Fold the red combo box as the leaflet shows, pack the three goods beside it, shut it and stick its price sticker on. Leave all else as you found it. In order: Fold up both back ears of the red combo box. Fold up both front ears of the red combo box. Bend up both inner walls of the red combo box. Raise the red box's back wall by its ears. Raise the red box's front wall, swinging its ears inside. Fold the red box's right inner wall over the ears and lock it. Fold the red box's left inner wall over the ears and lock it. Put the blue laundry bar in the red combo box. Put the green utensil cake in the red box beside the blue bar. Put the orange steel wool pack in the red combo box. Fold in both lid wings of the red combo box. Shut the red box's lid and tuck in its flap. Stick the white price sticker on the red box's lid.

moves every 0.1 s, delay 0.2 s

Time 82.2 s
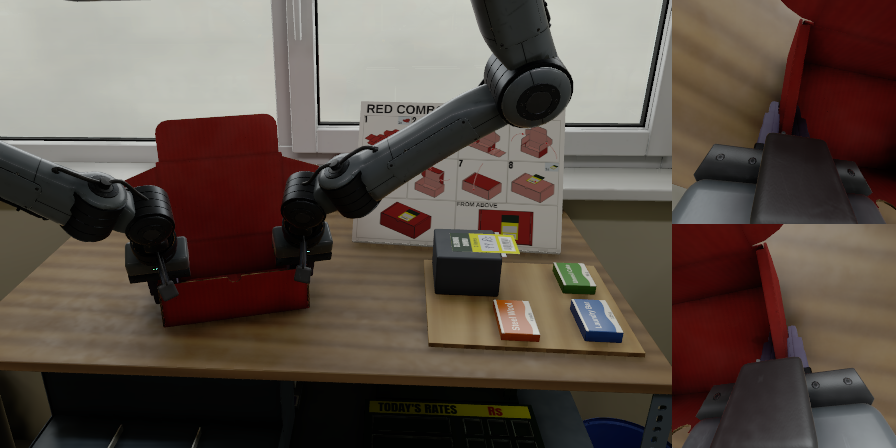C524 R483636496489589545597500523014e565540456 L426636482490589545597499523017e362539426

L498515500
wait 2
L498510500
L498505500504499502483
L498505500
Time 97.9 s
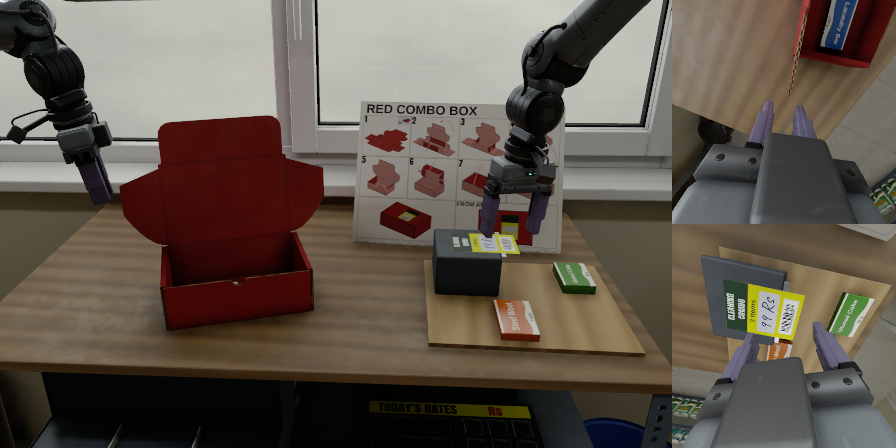C524 R579612493493600503597506523079e609487447 L401595496517598504523500403030e342512440

R547518501498516497500
R528524501499510498500
R511525501499504499500
R502516500
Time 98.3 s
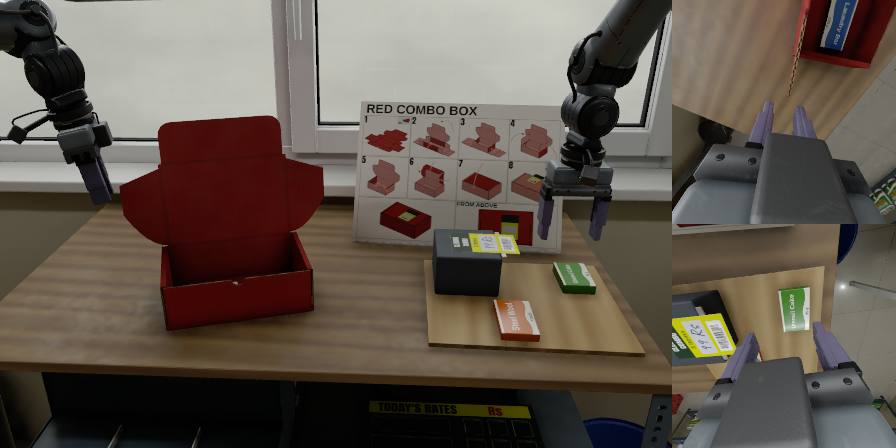C524 R603616494499600500600501494079e609488447 L401595496517598504523500403030e342512440

hold
hold
R499500500
hold
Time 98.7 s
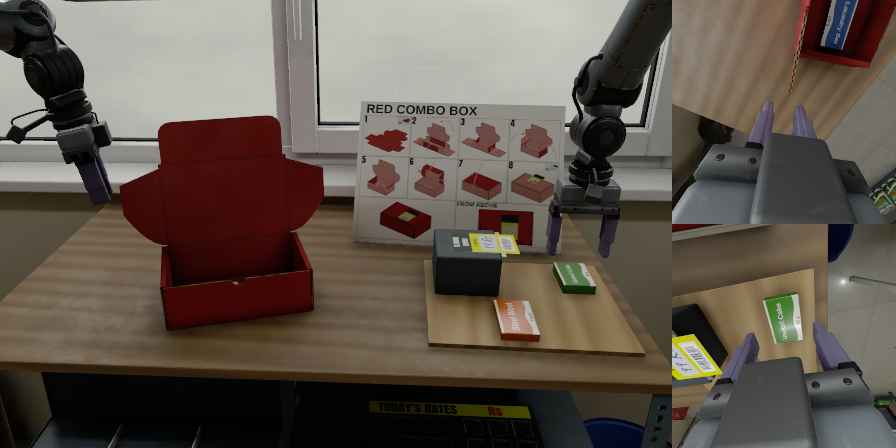C524 R606623494499600499600501491079e606495448 L401595496517598504523500403030e342512440

hold
R500507500
R500514500
R499519500
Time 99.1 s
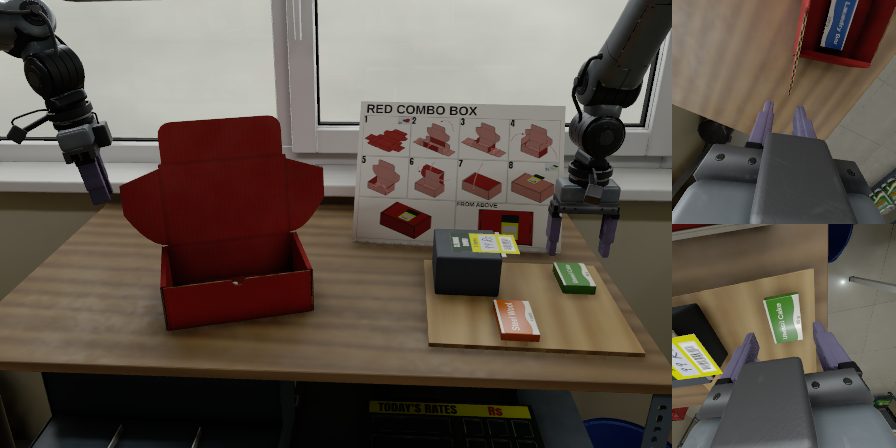C524 R606623494500600499600500491079e606495447 L401595496517598504523500403030e342512440

R500521501
R500521500e491516506
R500518499500501500471
R501512501
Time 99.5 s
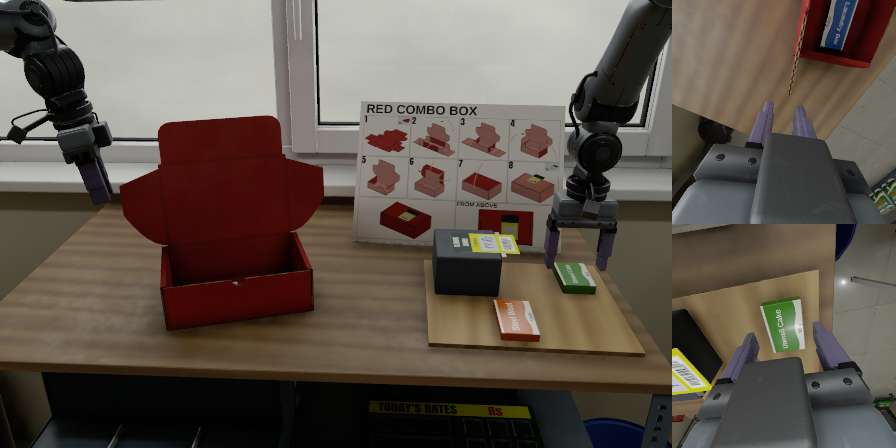C524 R606631495499600499600501491079e603503448 L401595496517598504523500403030e342512440

R500507500
hold
hold
hold
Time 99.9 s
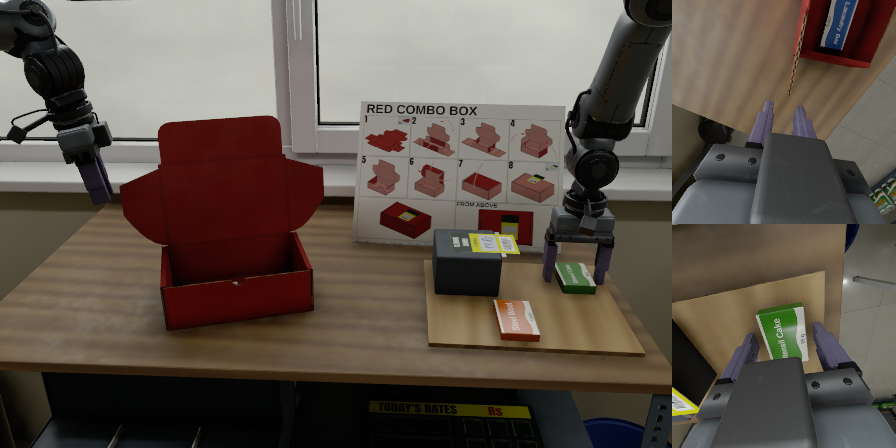C524 R606636495499600499599501490078e600507450 L401595496517598504523500403030e342512440

hold
hold
R500500500500500500495
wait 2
R500488500
R500475500
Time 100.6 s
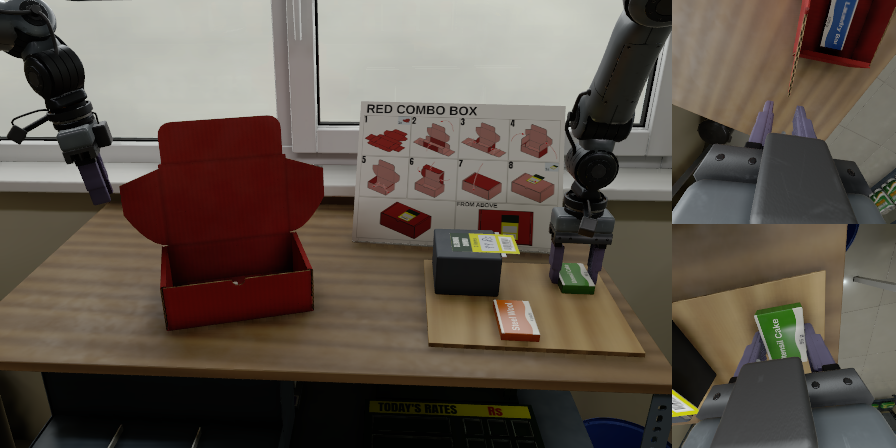C524 R606637494499600499599501490055e600507450 L401595496517598504523500403030e342512440

R501461501500499500500
R497453500500498500500
R484456500500494500500
R470465499500488500500
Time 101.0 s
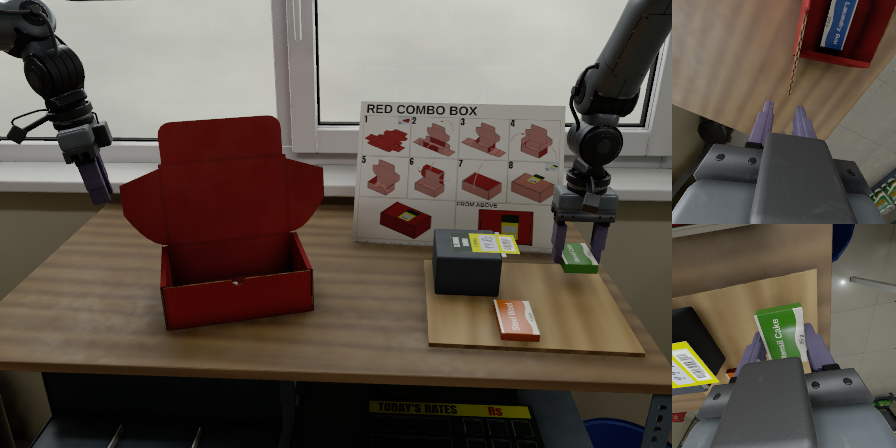C524 R606624494500600500600500491055e605498448 L401595496517598504523500403030e342512440

R459480499500484501500
R456493500500483501500
R454499500500482500500
R454500499500482500500
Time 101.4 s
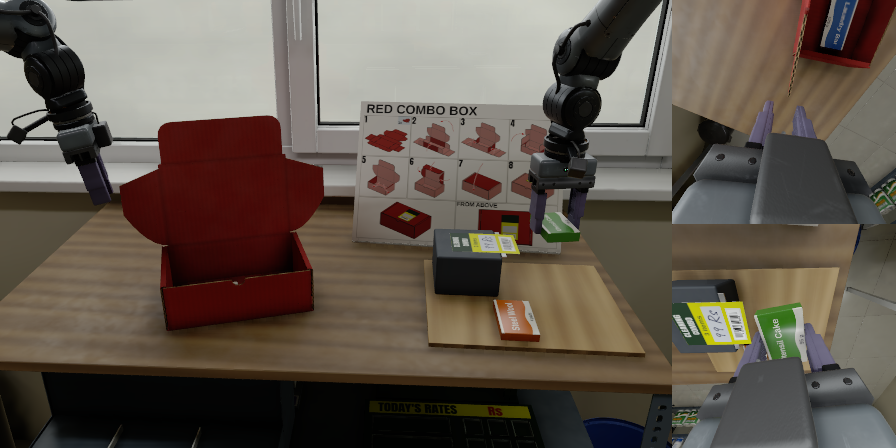C524 R592611494500600500599500510055e609485447 L401595496517598504523500403030e342512440

R455500499500482501500
R455500500500482500500
R455500499500482500500
R454499499499482500500
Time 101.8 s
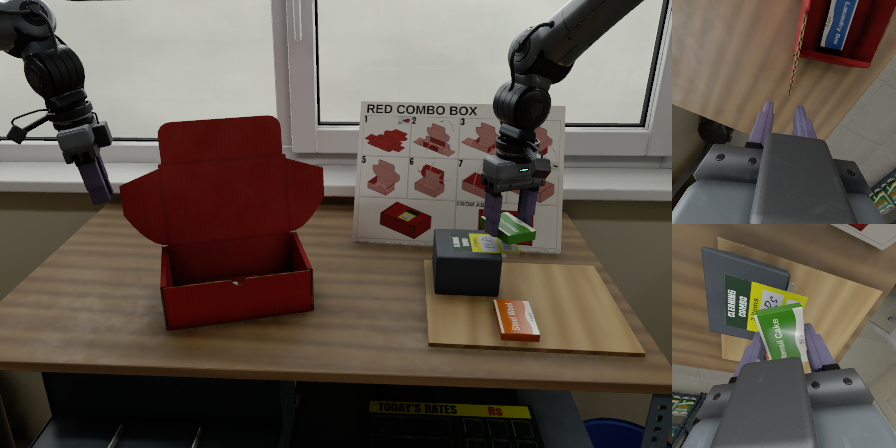C524 R572611493500600500593500538055e607491449 L401595496517598504523500403030e342512440

R455500499499482500500
R455500500500482500500
R455500499500482500500e484523515
R455500499500482500500
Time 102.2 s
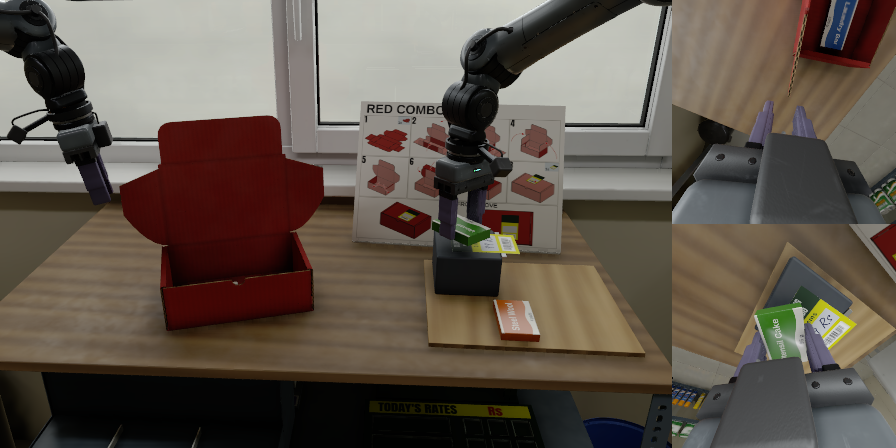C524 R551611492500600499578500562055e603501452 L401595496517598504523500403030e342512440

R455499500500482500500
R455499499500483500500
R455500499500482500500
R455500499500482500500
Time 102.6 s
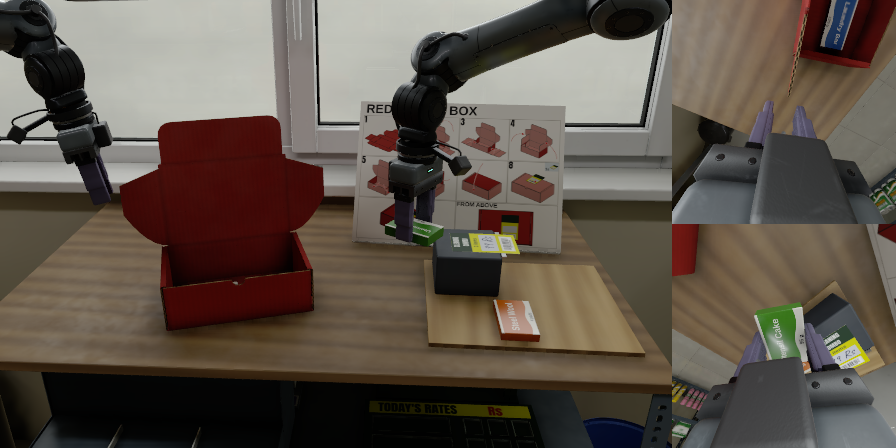C524 R531611491500600500558500581055e594512459 L401595496517598504523500403030e342512440

R455500500500482500500e470517524
R455500499500482500500e469508533
R455499500500483500500e467501538
R455499499500483500500e463496539
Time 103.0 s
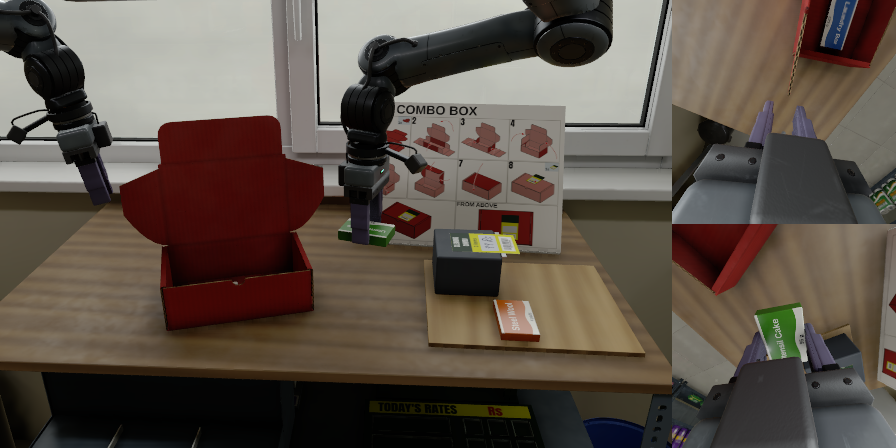C524 R511611490500600500533500594055e581522467 L401595496517598504523500403030e342512440

R455499499500482500500e460492538
R455499499500482500500e457493534
R455500500499482500500e455493530
R456501499499482500500e456497522
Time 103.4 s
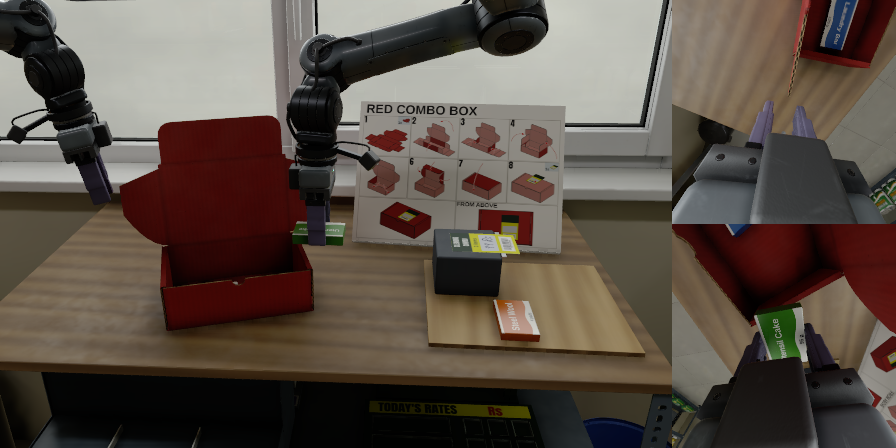C524 R491611489500600500506500600055e564521484 L401595496517598504523500403030e342512440

R460509500500484500500e460504511
R467521499500487500500e466509502
R481532499500493501500e479513494
R494538499501498501500e492517487
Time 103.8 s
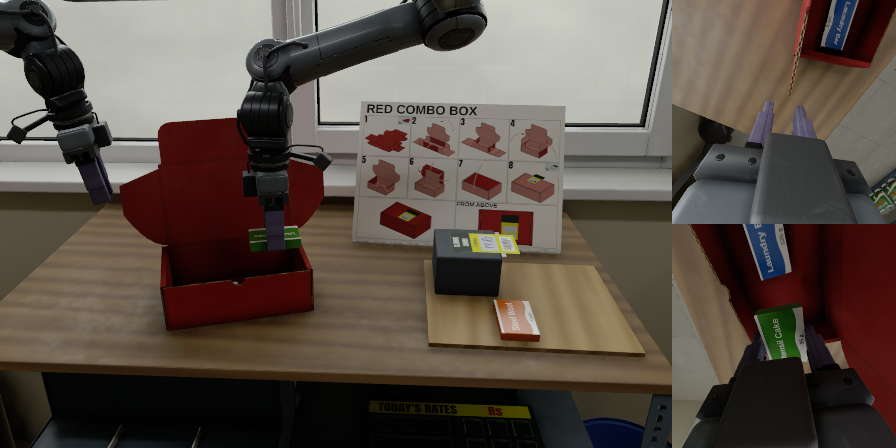C524 R472614488500600499480501598055e544520493 L401595496517598504523500403030e342512440

R501539499
R501536500
R500528501
R501518500500500500514
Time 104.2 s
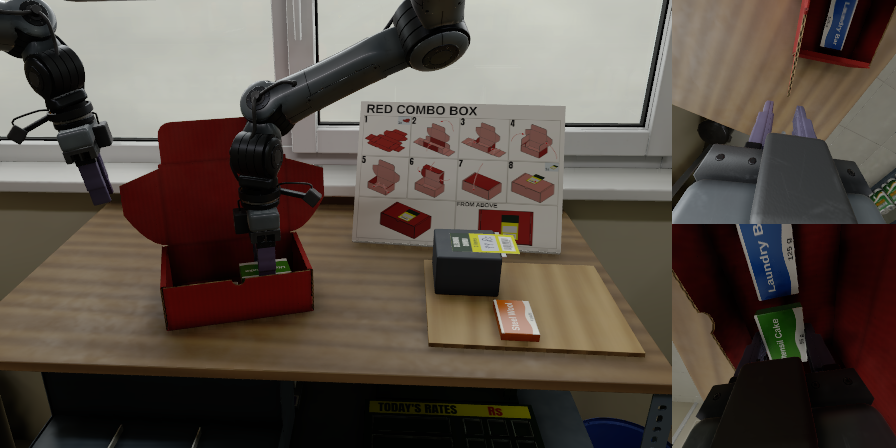C524 R469631488500600500476500597055e536527488 L401595496517598504523500403030e342512440

R501508499
R500502500
hold
hold
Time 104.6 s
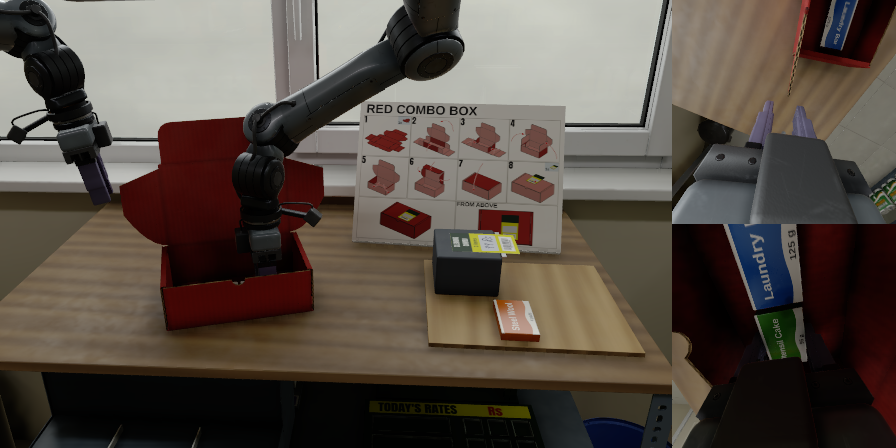C524 R469637488500600500476500597057e534530486 L401595496517598504523500403030e342512440

hold
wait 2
R500488500
R500476500
R500464501
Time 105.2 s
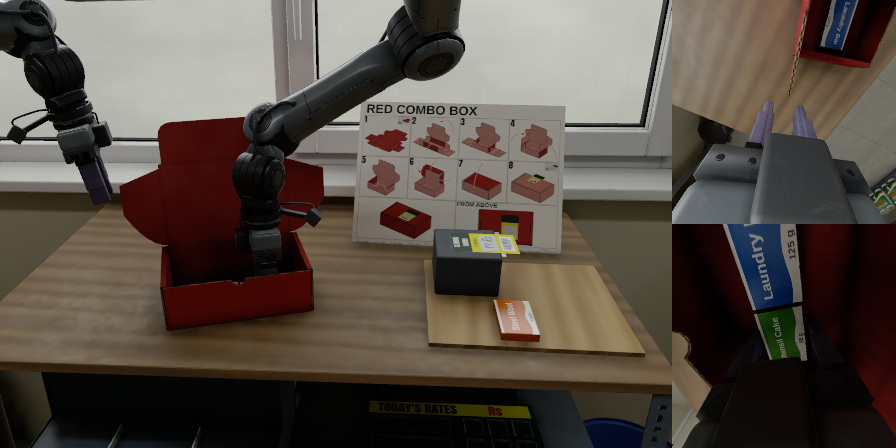C524 R469637488500600500476500597069e534530486 L401595496517598504523500403030e342512440

R502456500500501500513
R510455498500505500500e517486510
R521461495500510499500e522482511
R534477490499518499500e532483504
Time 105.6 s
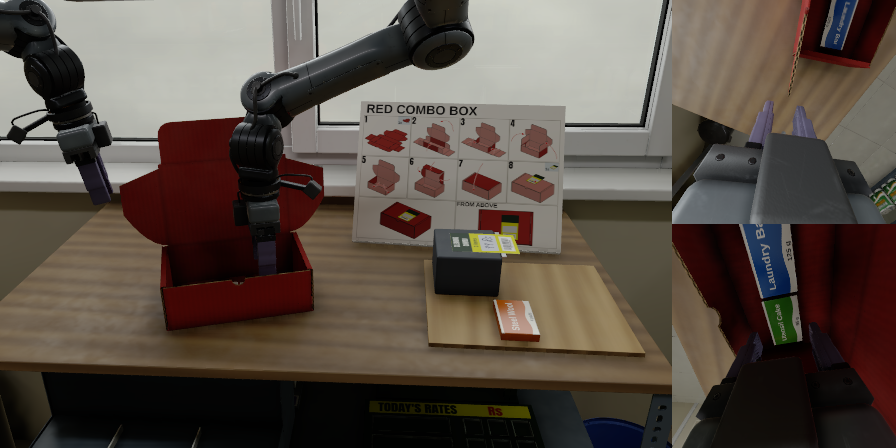C524 R469622488499600500476500597069e539526489 L401595496517598504523500403030e342512440

R545493487499525500500e544490491
R551501484499527500500e550495482
R551501484499527500500e550493478
R550500485500527500500
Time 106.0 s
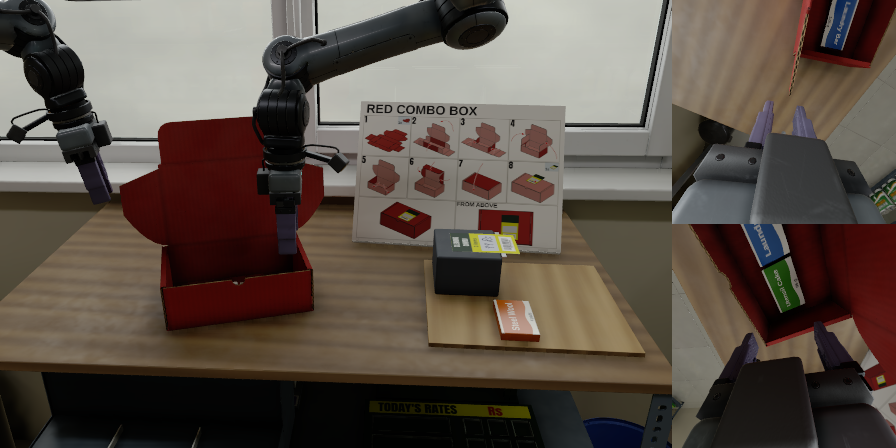C524 R483611485500600500502500600082e554519490 L401595496517598505523501403030e342512440

R550500486500527500500
R551501485499527500500e547486466
R551501486500527500500
R550501486500527500500
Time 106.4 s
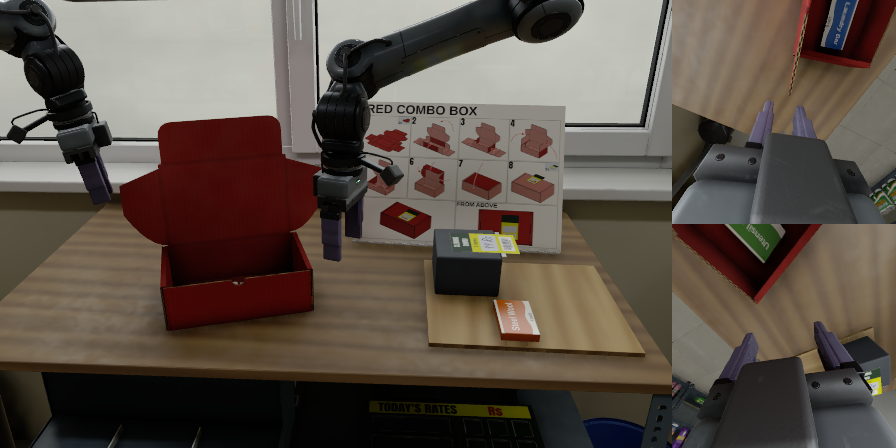C524 R506611478499600500543500590082e576515479 L401595496517598504523500403030e342512440

R550500486500527500500
R550500486500526500500
R549500485500526500500
R550500485500527500500
